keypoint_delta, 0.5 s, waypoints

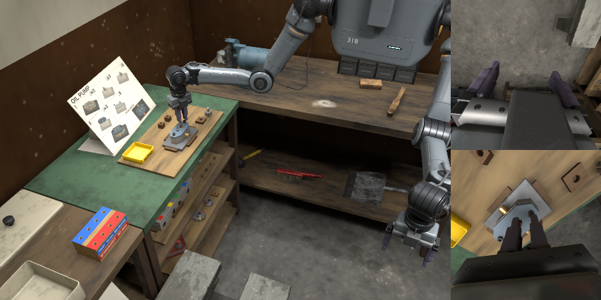R -236 936 1386, 0 100 0, 83 0 55, 20. L 444 882 617, 0 100 0, -85 0 52, 94. Base. Camera 1044, -3 63 78, 100 5 0

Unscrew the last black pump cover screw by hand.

R492500483499500541501500456 L500500500 B500500500
